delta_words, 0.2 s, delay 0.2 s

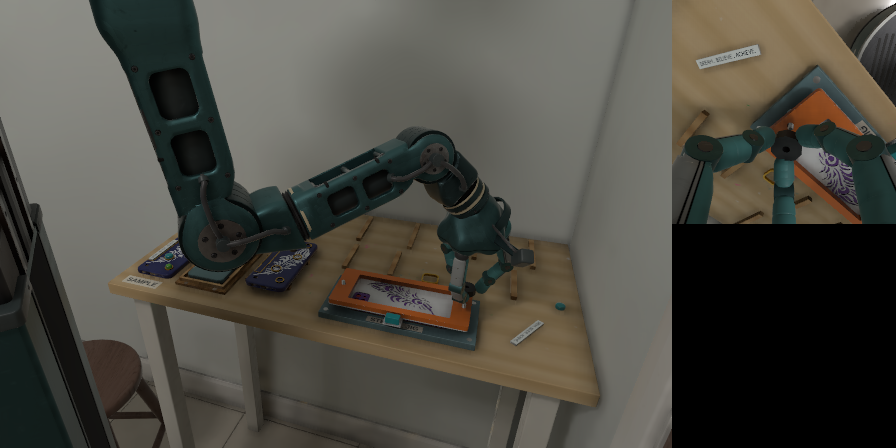R 203 406 586, 10 98 16, -99 9 8, 22, tips 0 -18 152, 18 10 152, -17 10 152. Base. Camera 483, 0 46 89, 100 0 0

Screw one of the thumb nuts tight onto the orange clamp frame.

R down 13 away 1 tipnear 1 close 15t500509496i487494494m513493494 B500500500
